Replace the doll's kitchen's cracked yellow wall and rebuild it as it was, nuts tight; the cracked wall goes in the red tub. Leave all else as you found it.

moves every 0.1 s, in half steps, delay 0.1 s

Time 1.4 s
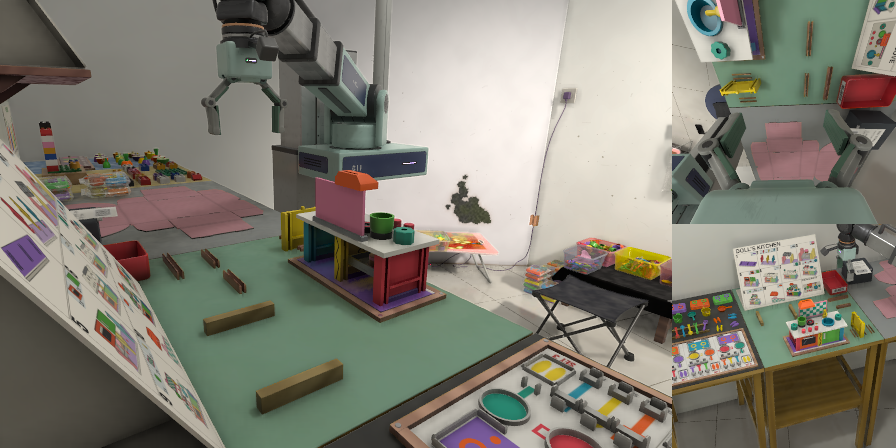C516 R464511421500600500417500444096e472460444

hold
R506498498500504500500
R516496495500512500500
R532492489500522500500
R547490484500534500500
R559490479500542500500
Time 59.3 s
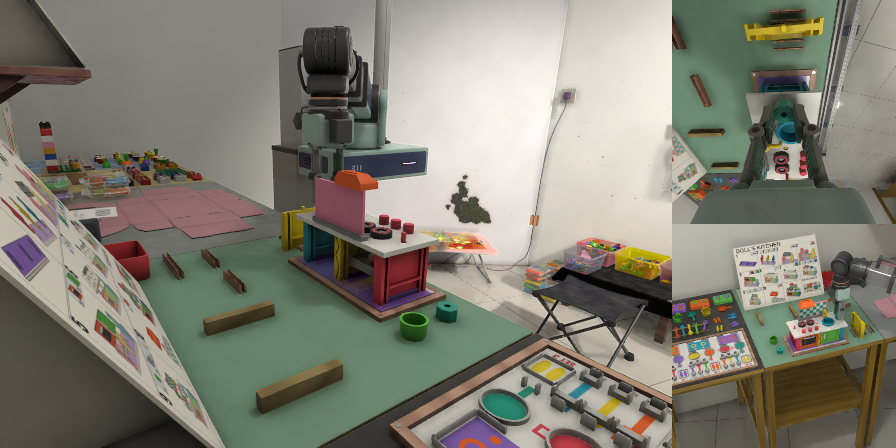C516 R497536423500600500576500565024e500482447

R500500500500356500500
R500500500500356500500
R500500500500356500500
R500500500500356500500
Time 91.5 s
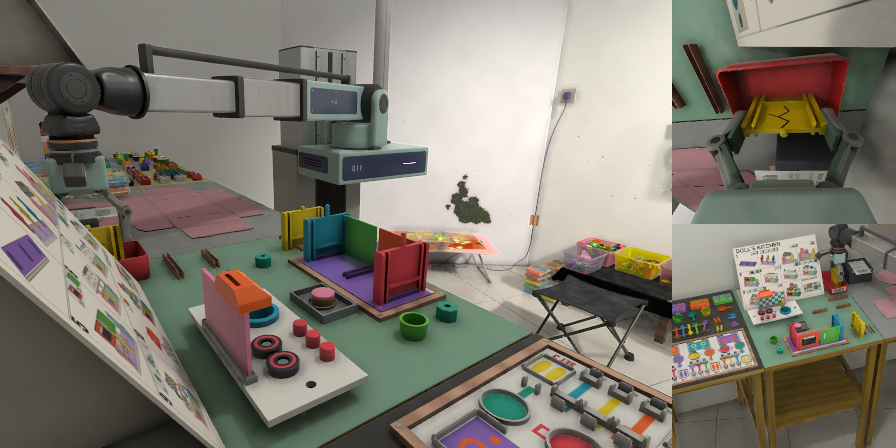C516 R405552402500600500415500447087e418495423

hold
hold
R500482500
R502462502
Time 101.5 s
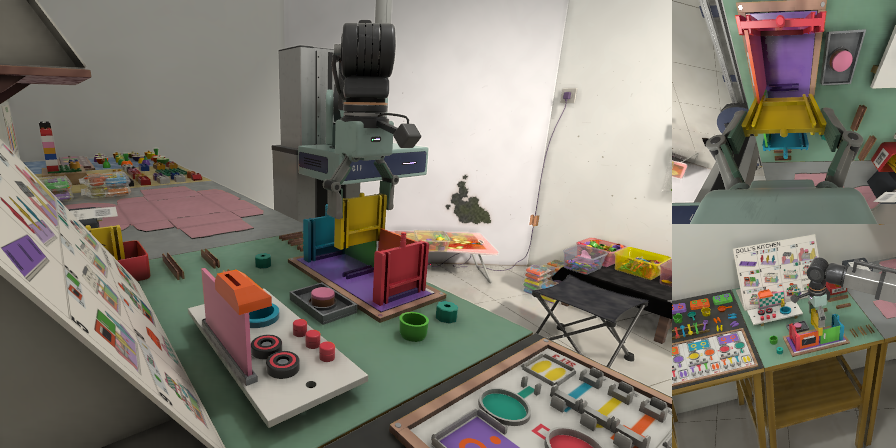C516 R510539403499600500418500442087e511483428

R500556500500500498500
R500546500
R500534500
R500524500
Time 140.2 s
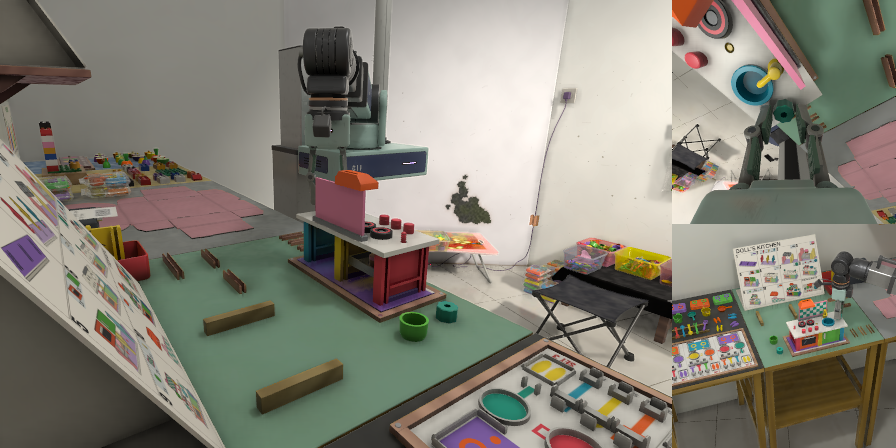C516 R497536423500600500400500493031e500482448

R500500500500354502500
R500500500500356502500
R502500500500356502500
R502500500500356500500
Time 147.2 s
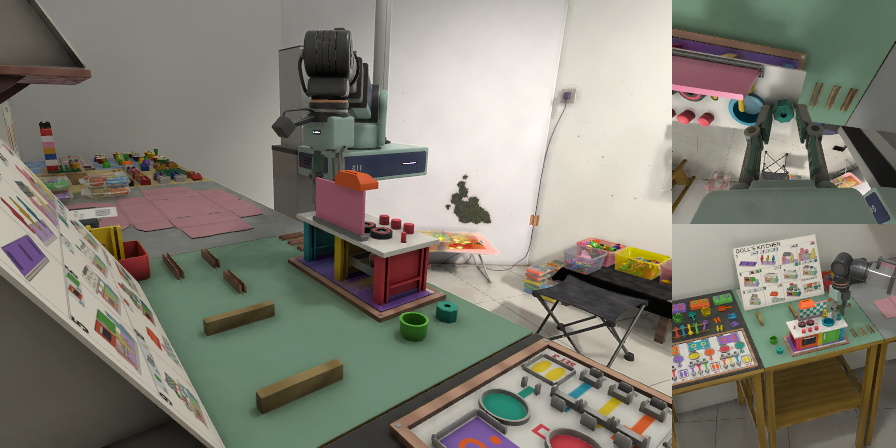C516 R497537423500600500421500561031e500483448

R500500500500356500500
R500500500500356500500
R500500500500356500500
R500500500500356500500
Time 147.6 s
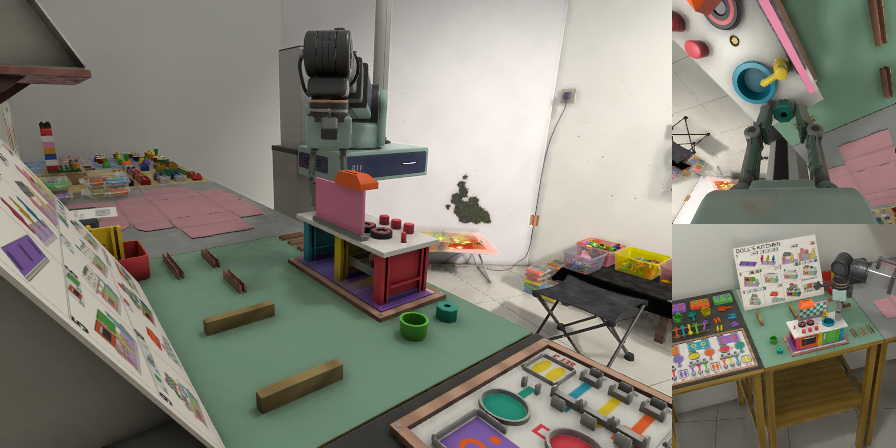C516 R497537423500600500402500482031e500483448

R500500500500356500500
R500500500500356500500
R500500500500356500500
R500500500500360500500
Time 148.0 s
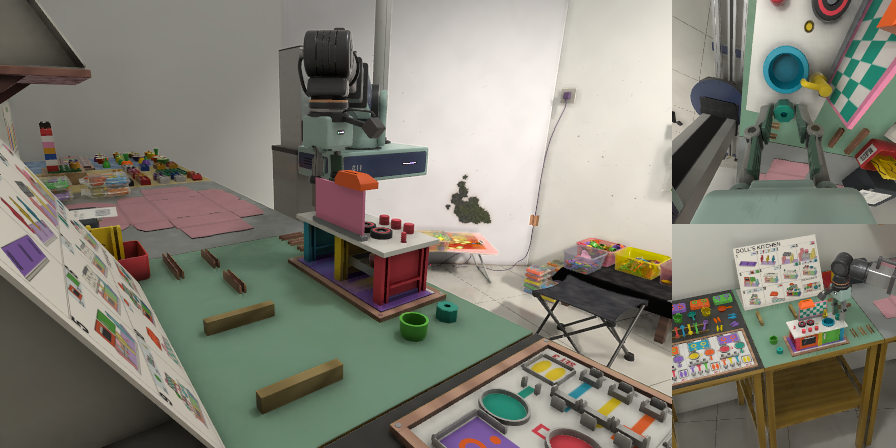C516 R497537423500600500438500421031e500483448

R500500500500386500500
R500500500500420500500
R500500500500456500500
R500500500500480500500
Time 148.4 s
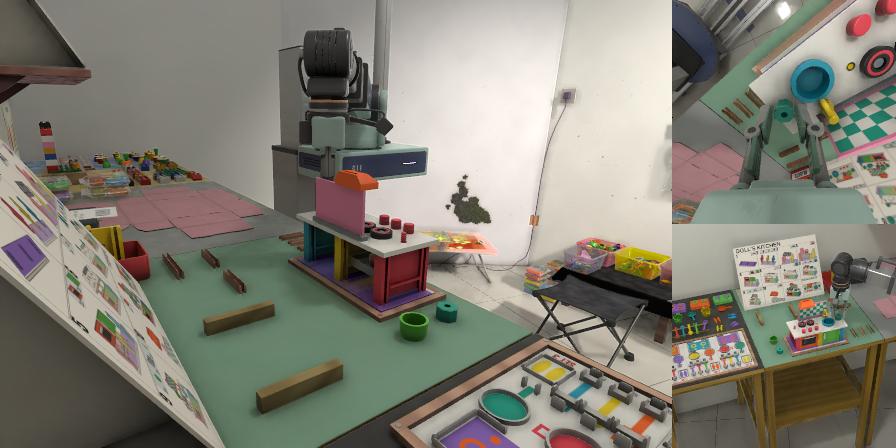C516 R497537423500600500506500400031e500483447

hold
R500500500500498500487
hold
hold
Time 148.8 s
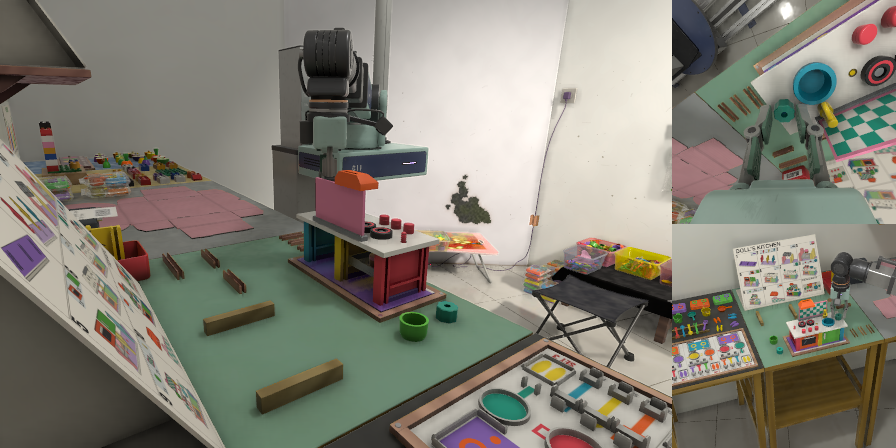C516 R497537423500600500512500401027e500483447

hold
hold
R500500500500500500493
R500500500500500500504
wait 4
R500500500500546500490
R500500500500590500500
R500500500500624500500
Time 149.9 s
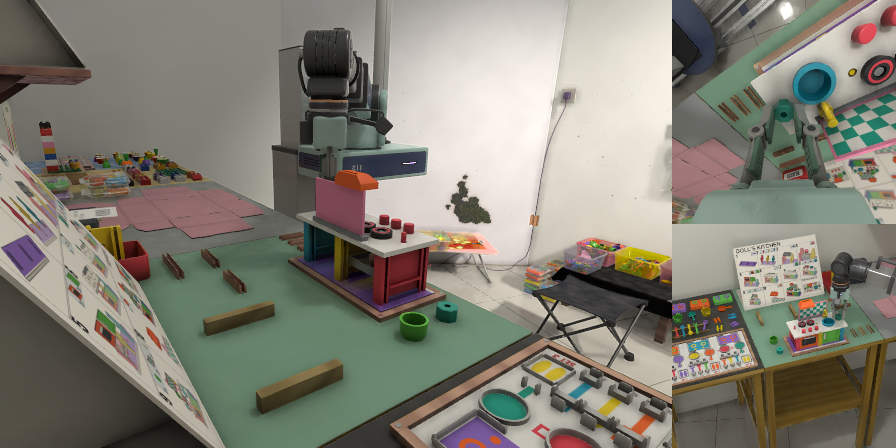C516 R497537423500600500507500400024e500483447

R500502500500634500500
R500502500500636500500
R500502500500638500500
R500502500500638500500
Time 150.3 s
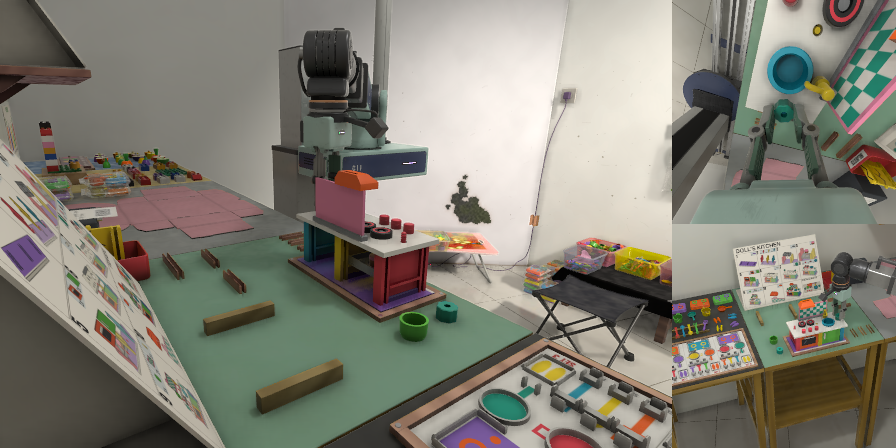C516 R497537423500600500438500421024e500483447

R500502500500638500500
R500502498500638500500
R500502498500638500500
R500500498500638500500
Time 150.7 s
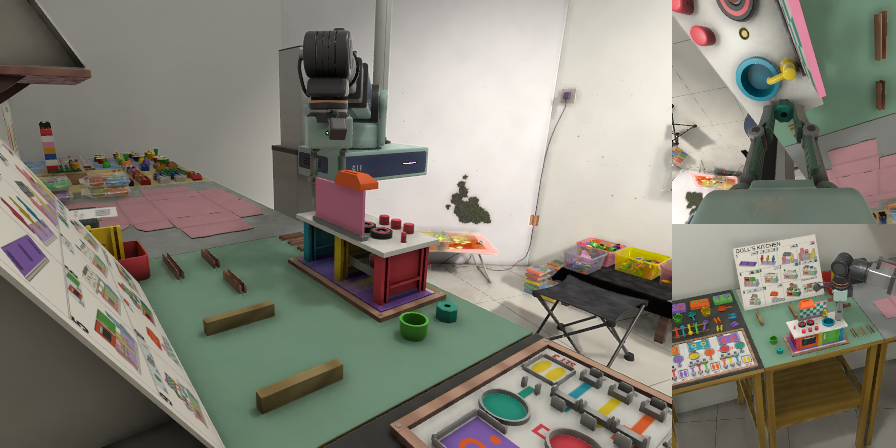C516 R497537423500600500401500489024e500483448

R500500500500638500500
R500500500500638500500
R500500500500632500500
R500500500500606500500
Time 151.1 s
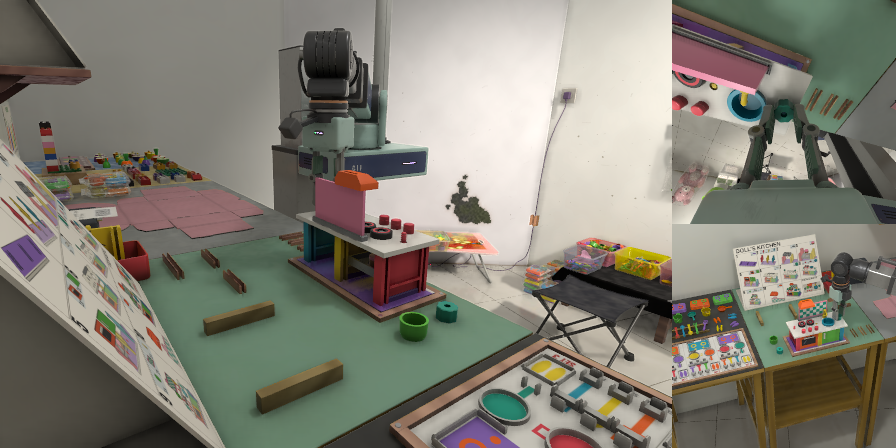C516 R497537423500600500423500564024e500483448

R500500500500572500500
R500500500500538500500
hold
hold
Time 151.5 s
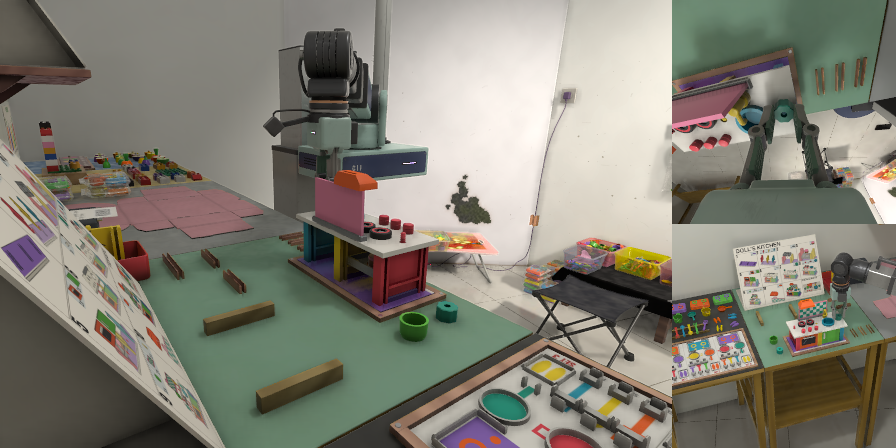C516 R497537423500600500461500592024e500483448

hold
hold
R500500500500502500510
hold
hold
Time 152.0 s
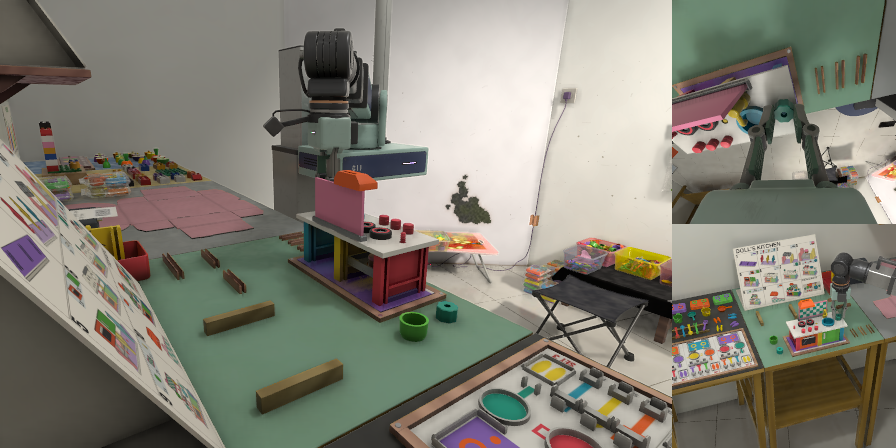C516 R497537423500600500464500593024e500483448

hold
hold
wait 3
R500484500
R504466500500498500500
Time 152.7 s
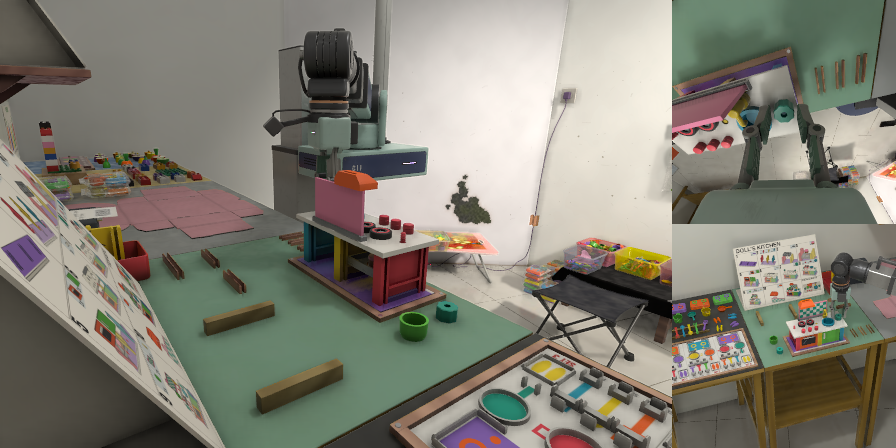C516 R497537423500600500465500594034e500483448

R532454493500490500500
R563456483500482500500
R593470466500472500500
R604484449500464500500
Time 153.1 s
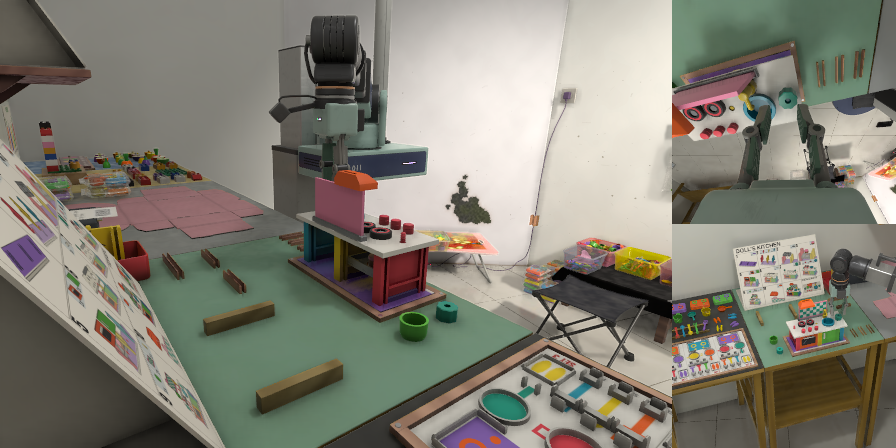C516 R500532422500600500462500593034e504478447

R601494427500462500500
R592498410500462500500
R581500394500462500500
R573502387500462498504
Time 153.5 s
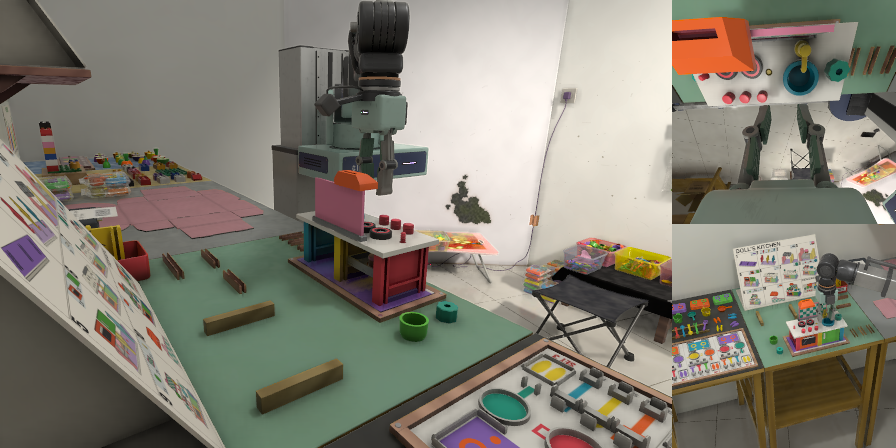C516 R518529411500600500442500582034e518476436

R567504383500460498500
R559504381500460498500
R554508379500458500500
R547516382500456500500
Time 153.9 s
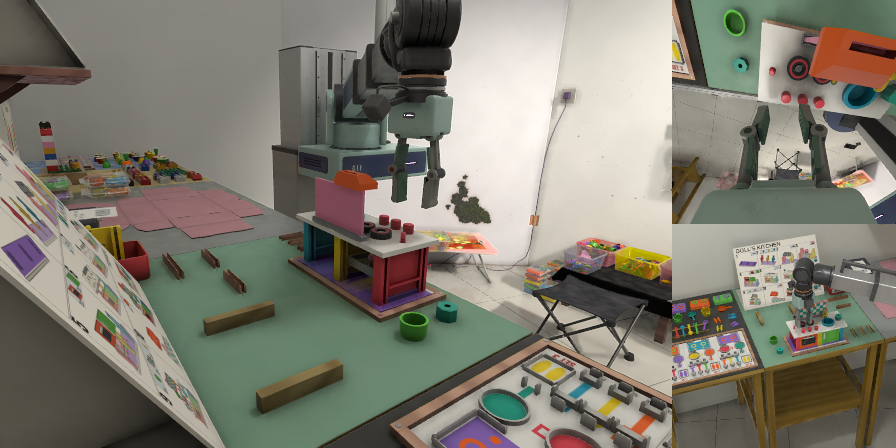C516 R530529392500600500425500566038e528476416

R538544402500456500500
R527574429500458500500
R514600461500468500500
R505606484498478500500
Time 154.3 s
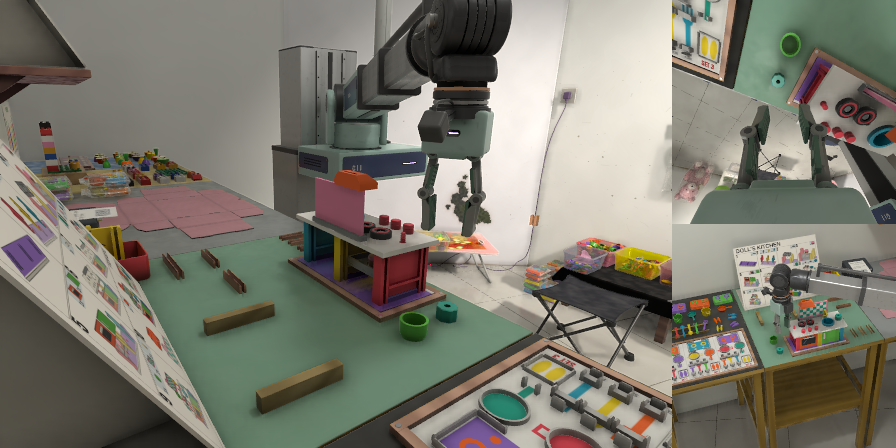C516 R537535374500600501411500546038e534481399

R500592496
R500568500
R500538500
hold
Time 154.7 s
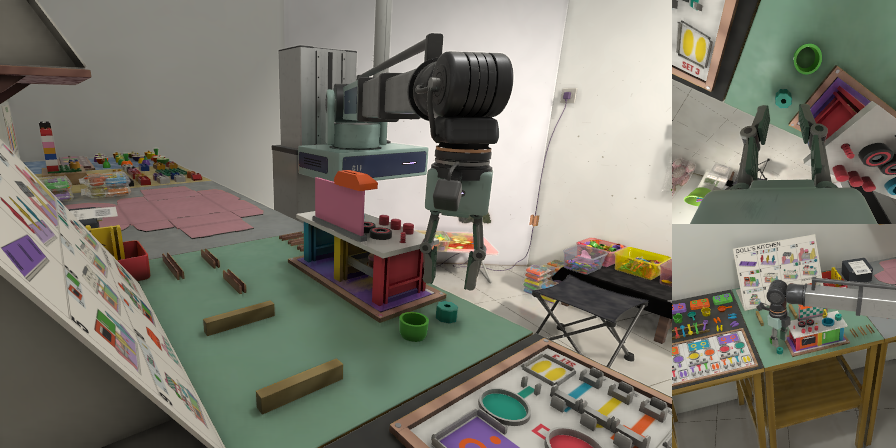C516 R537550372500600500407500537038e535495397

hold
hold
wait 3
R500514500500502500500
R500526500500506500500
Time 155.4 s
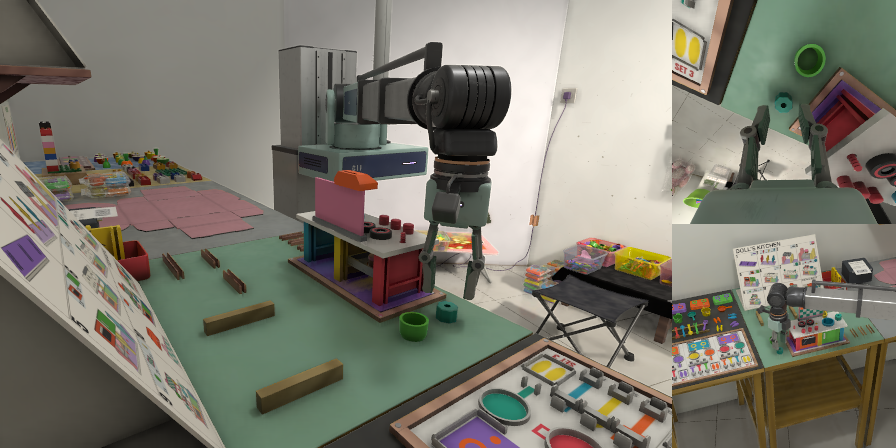C516 R537553372500600500407500537038e535496397

R500536500
R500534500
R500524500
hold
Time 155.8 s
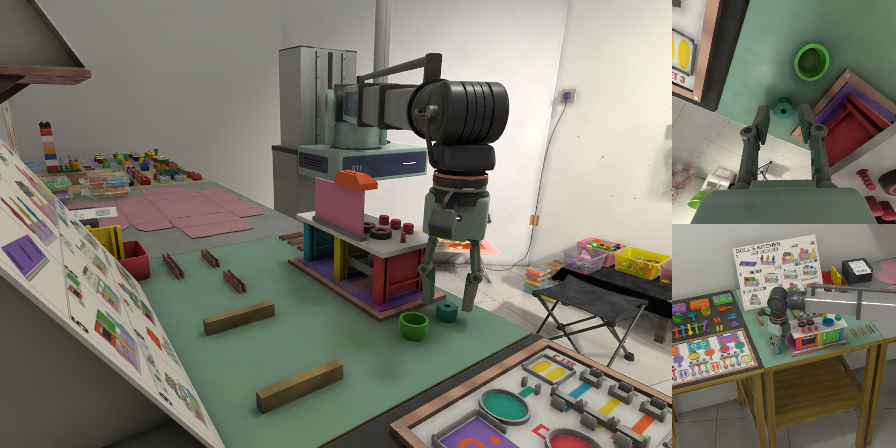C516 R537558372500600500408500539038e535501397

hold
R500500500500500500480
hold
hold
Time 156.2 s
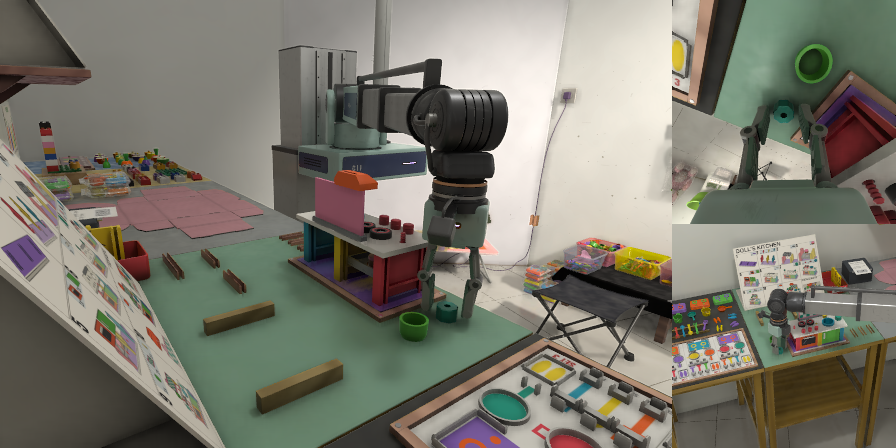C516 R537560372500600500408500539038e535502397

hold
hold
hold
R500482500500500500493
R500462500500498500504
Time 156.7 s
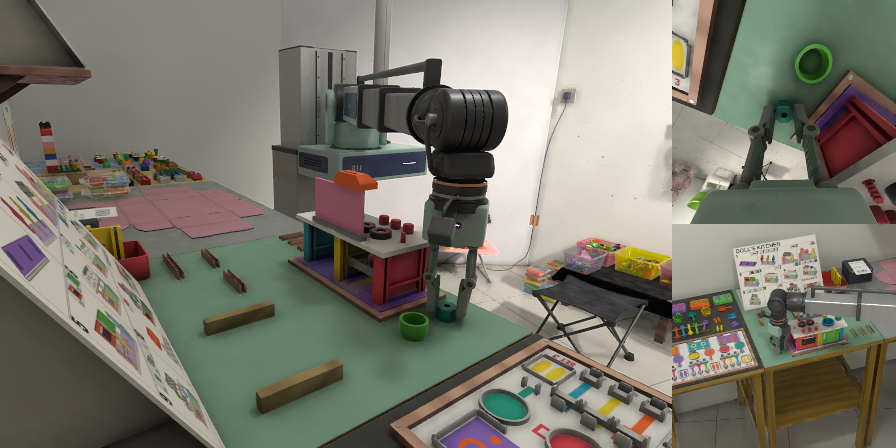C516 R537559372500600500408500539024e535502397

R500434500500490500500
R500418500500478500500
R500414500500466500500
R500416500500458500500
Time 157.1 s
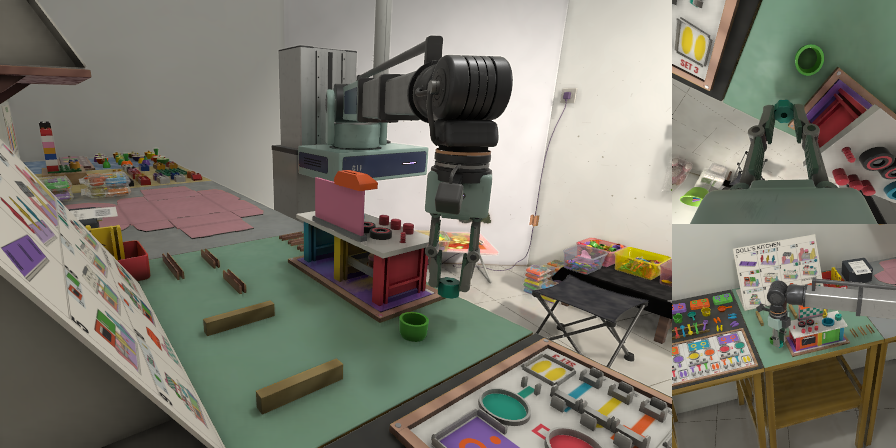C516 R537549372500600500405500532024e535494397

R498424502502454500500
R496430504502452500500
R492442506500450500500
R486452511500450500500
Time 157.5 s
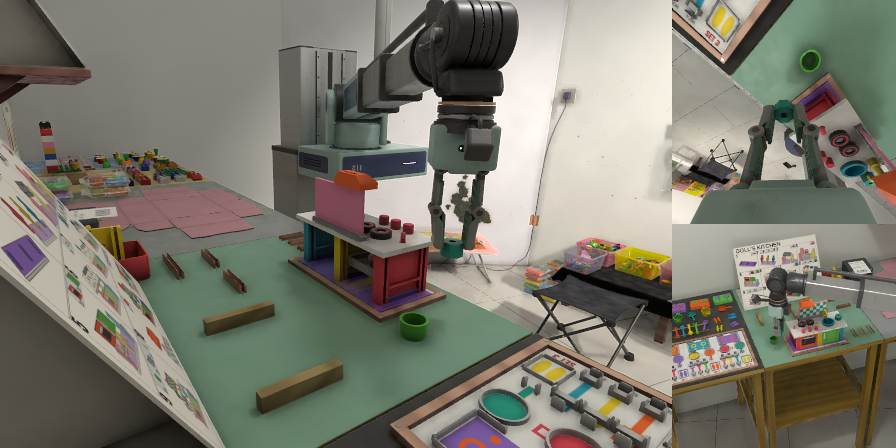C516 R537536373500600500400500506024e534482397

R481466515500452500500
R477474519500452500500
R475482521500452500500
R473488523500452500500
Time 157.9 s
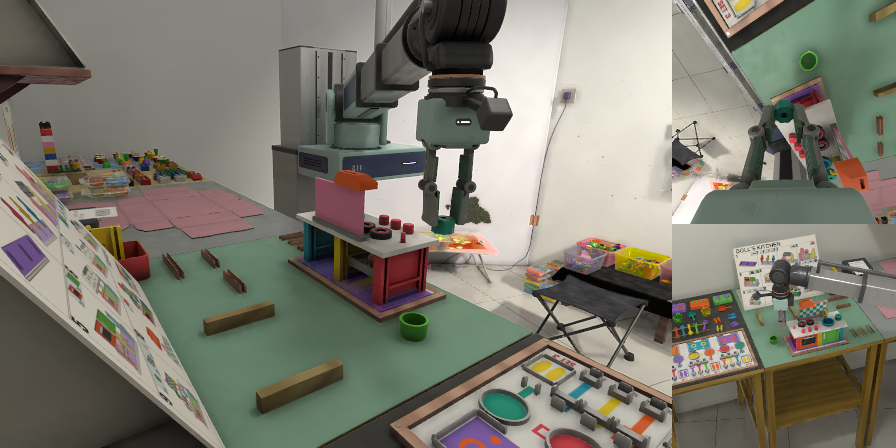C516 R534530375500600500403500478024e532476399

R469494525500452500500
R467498526500452500500
R467500528500452500500
R467502526500452500500
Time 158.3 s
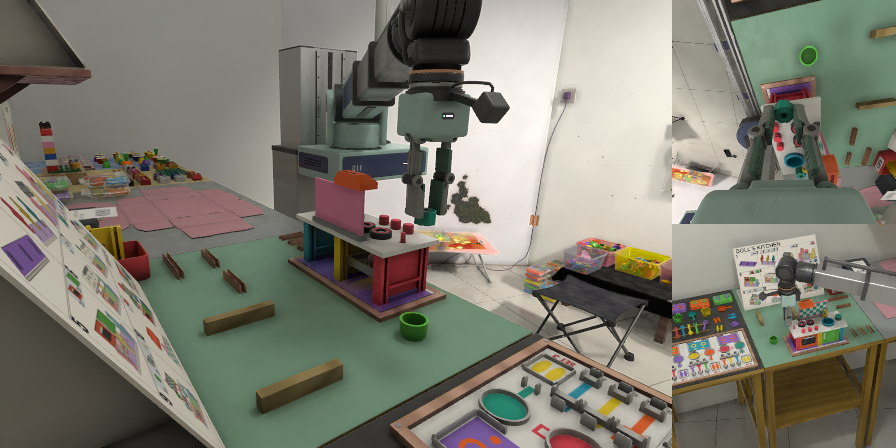C516 R529529379500600500413500451024e528475404

R471506523500456500500
R477510519500464500500
R485520513500478502500
R492526506
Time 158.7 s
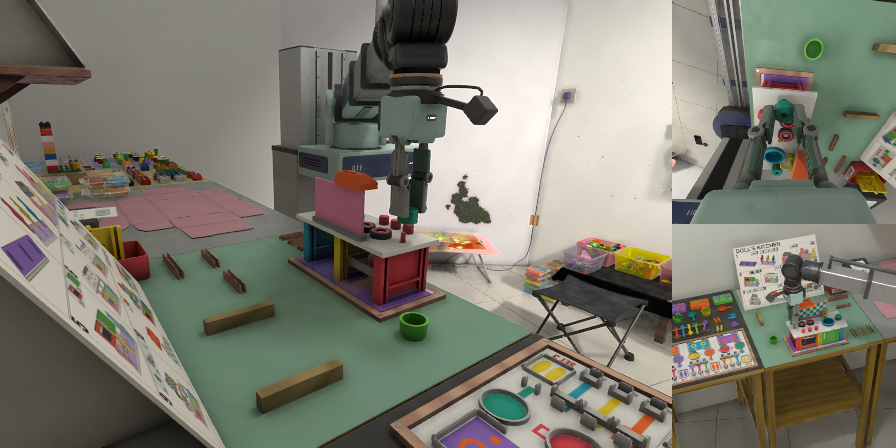C516 R524530383500600500427500432024e523476408

R496522502500496500500
hold
hold
hold
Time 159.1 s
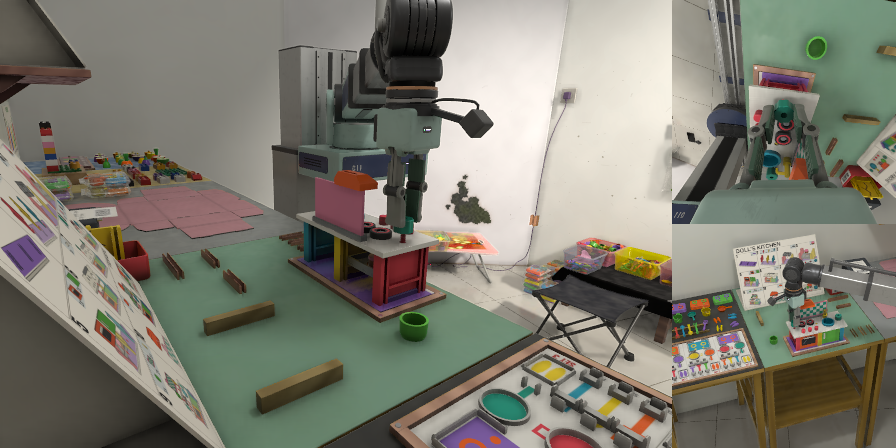C516 R523533384500600500429500430024e522479409

R500504500
R500508502
R500510502
R502510500
hold
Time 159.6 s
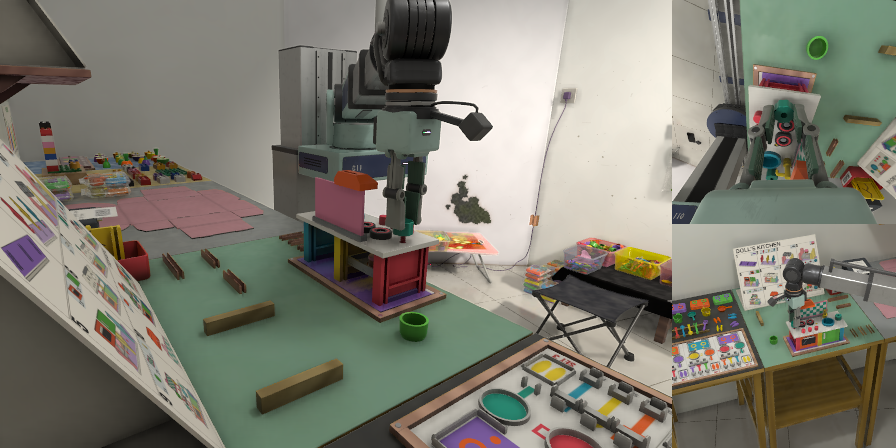C516 R523534384500600500429500430024e522480409

hold
R500502500
hold
hold
R500502500500544500500
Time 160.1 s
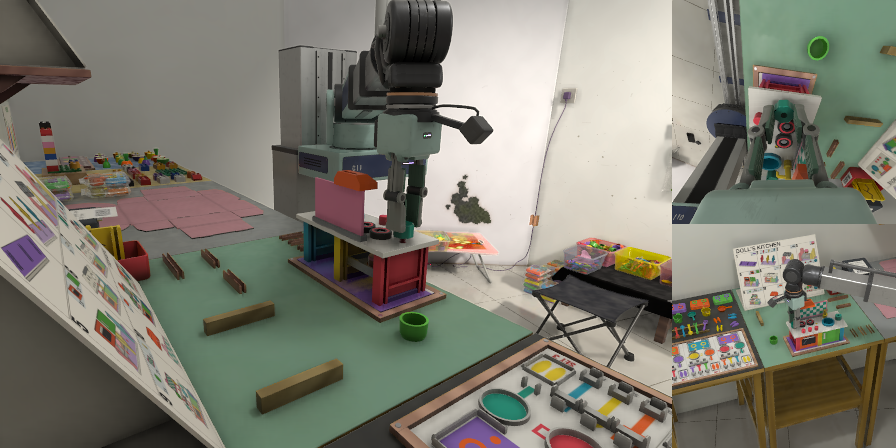C516 R524535384500600500429500430024e522480409

R500502500500588500500
R500502500500622500500
R500502500500632500500
R500502500500634500500
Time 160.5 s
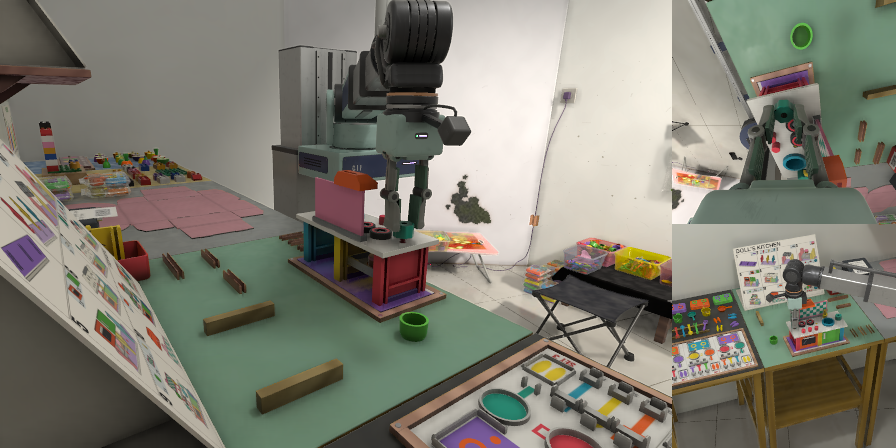C516 R524535384500600500405500470024e523481409

R500502500500636500500
R500502500500636500500
R500502500500636500500
R500502500500636500500
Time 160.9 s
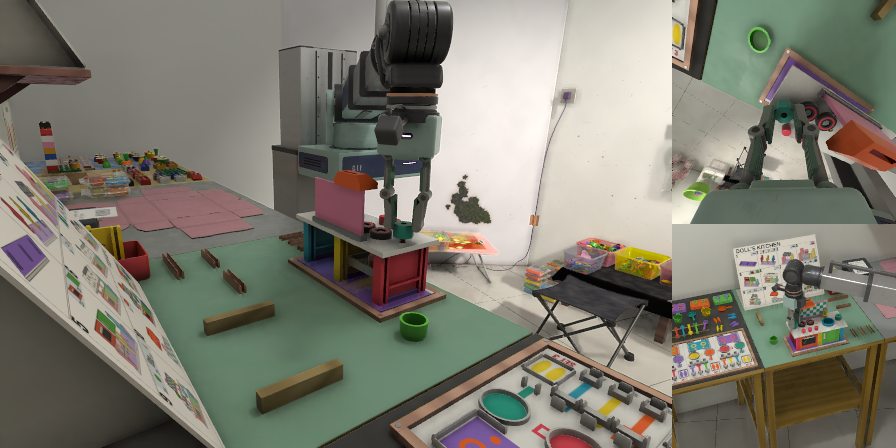C516 R524535384500600500407500537024e523481409

R500502500500636500500
R500502500500636500500
R500502500500636500500
R500502500500636500500
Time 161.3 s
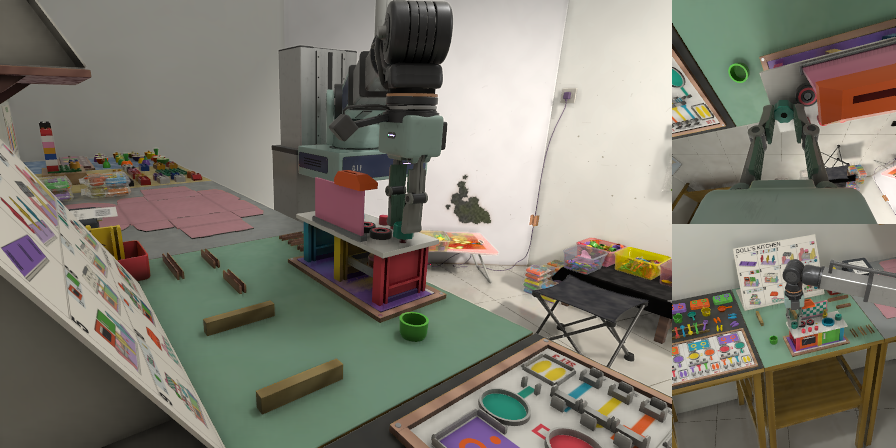C516 R524535384500600500470500595024e522481409

R500502500500636500500
R500502500500636500500
R500502500500636500500
R500502500500638500500
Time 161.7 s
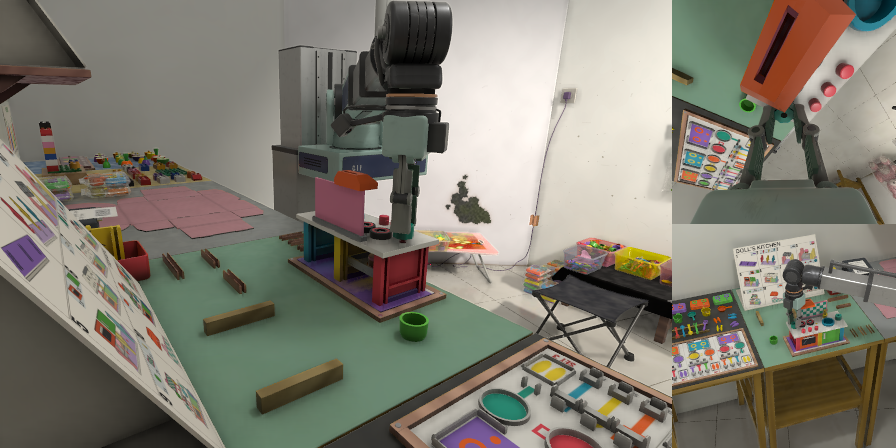C516 R524535384500600500547500588024e522481409

R500502498500632500500
R500502498500604500500
R500502498500570500510
R500502500500538500507
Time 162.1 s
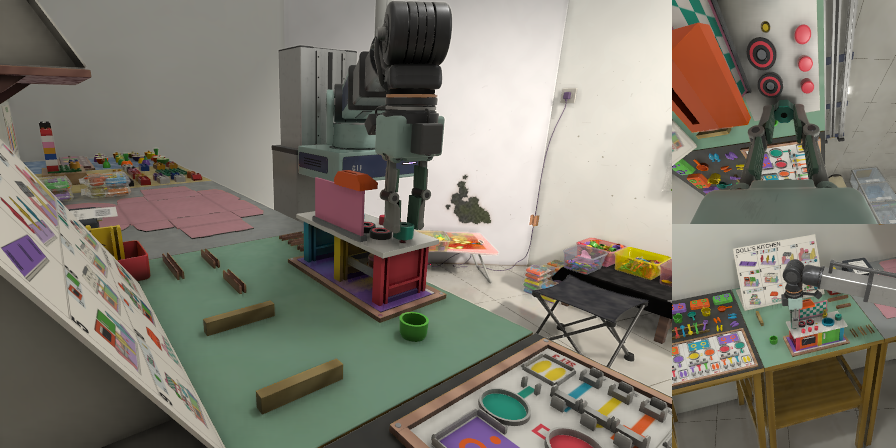C516 R524535384500600500593500538024e522481409

hold
hold
R500500500500494500500
R500498500500454500500
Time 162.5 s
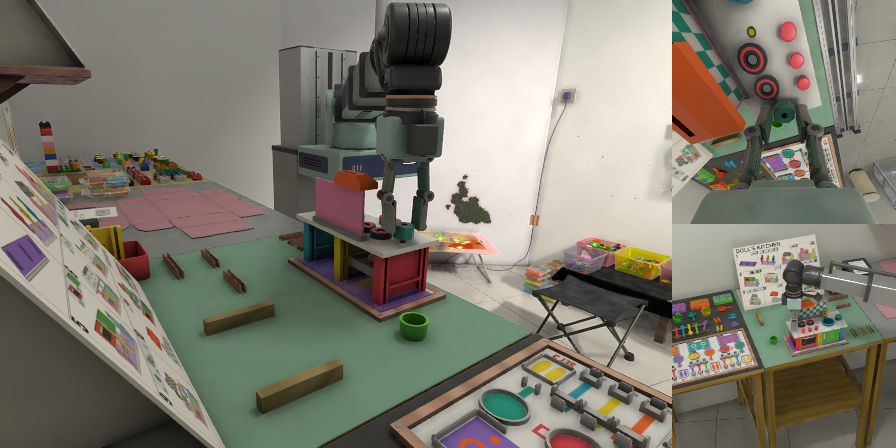C516 R524535384500600500596500527031e522481409

R500498500500408500500
R500498500500374500500
R500500500500360500500
R500500500500358500500
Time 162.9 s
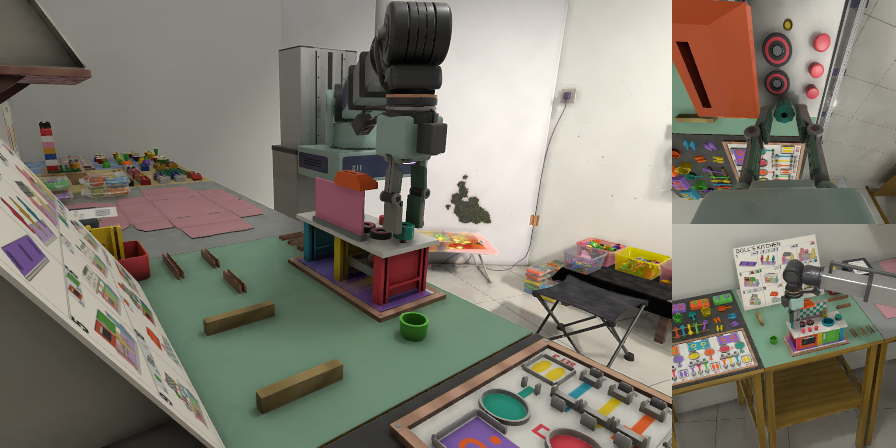C516 R524535384500600500571500570031e522481409

R500500500500356500500
R500500500500356500500
R500500500500356500500
R500500500500356500500
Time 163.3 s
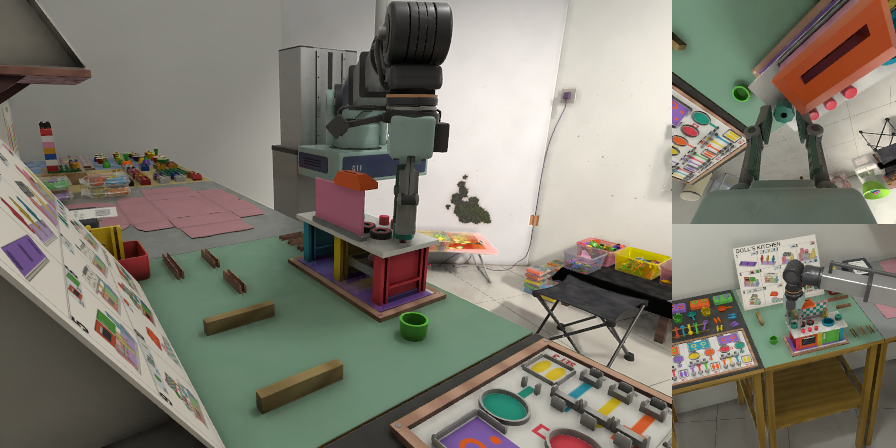C516 R524535384500600500496500600031e522481409

R500500500500356500500
R500500500500356500500
R500500500500356500500
R500500500500356500500
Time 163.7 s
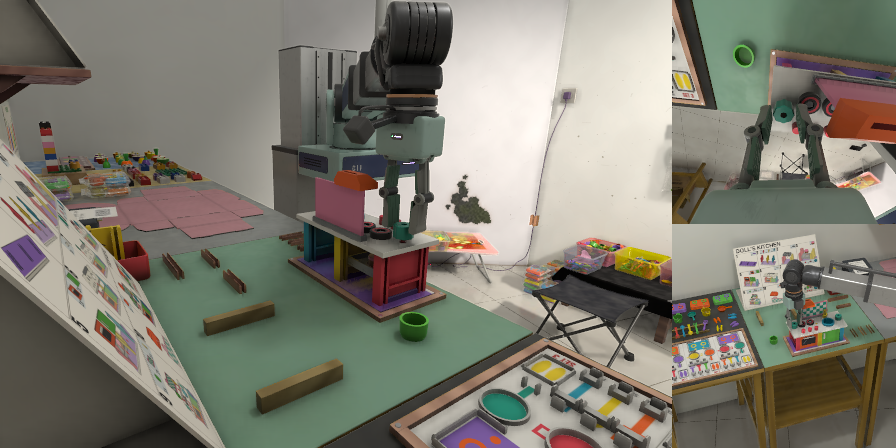C516 R524535384500600500423500564031e523481409

R500500500500356500500
R500500500500356500500
R500500500500356500500
R500500500500356500500
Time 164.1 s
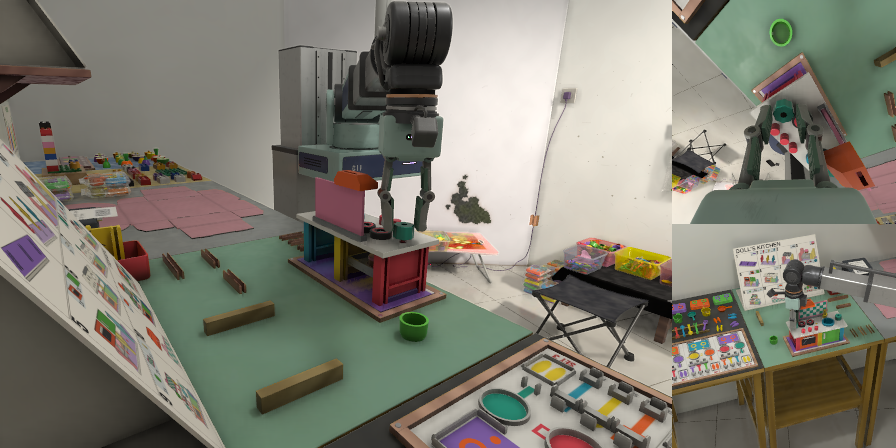C516 R524535384500600500401500486031e522481409

R500500500500356500500
R500500500500356500500
R500500500500356500500
R500500500500356500500
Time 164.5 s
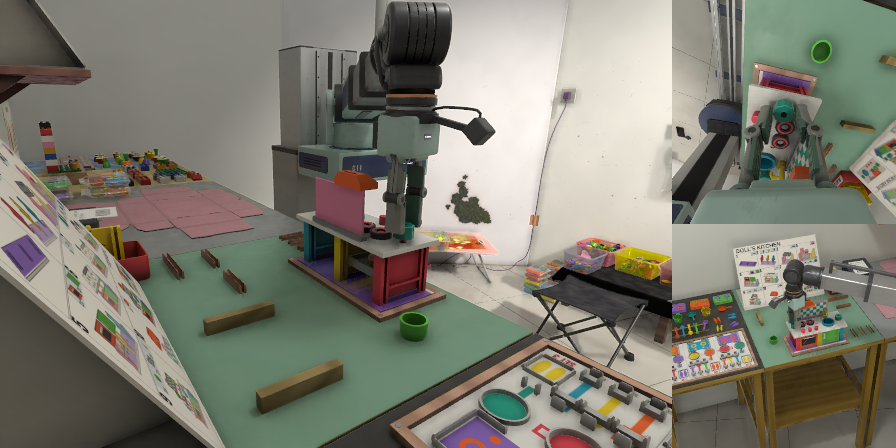C516 R524535384500600500443500417031e522481409

R500500500500356500500
R500500500500356500500
R500500500500356500500
R500500500500356500500
